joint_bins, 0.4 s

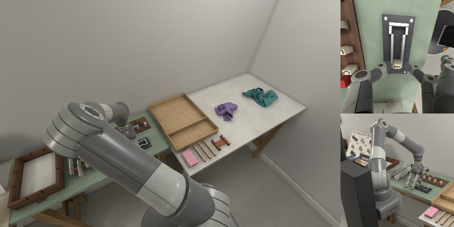R joints -51 52 -45 103 33 58 139, 565 152 904, -6 -1 -100, -99 -10 6, 29, tips 0 -27 176, 30 114 165, 0 25 178, -30 113 167. Torso joints 831. Camera 14 125 1702, 64 -27 -72, -39 -92 0

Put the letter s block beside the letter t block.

127 123 123 124 118 138 130 50 128 128 128 128 132 124 128 129 128 128 133 124 128
